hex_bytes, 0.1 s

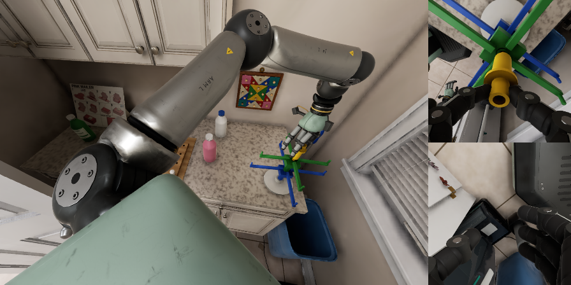R 236 1105 -303, -1 100 -1, -71 0 70, 40, tips 0 -30 145, 23 28 146, 0 28 146, -23 28 146. L 356 434 373, 2 99 -16, 93 5 37, 12, tips 0 16 144, 23 -78 145, 0 -14 145, -23 -78 145. Base. Head 45 48. Camera 1663, 0 74 67, 100 0 0

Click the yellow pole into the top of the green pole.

800800800800800800AE98008008008008008008008008008008008007FD7FB821800800800FFF800800800800800800800800800800800800800800800800800
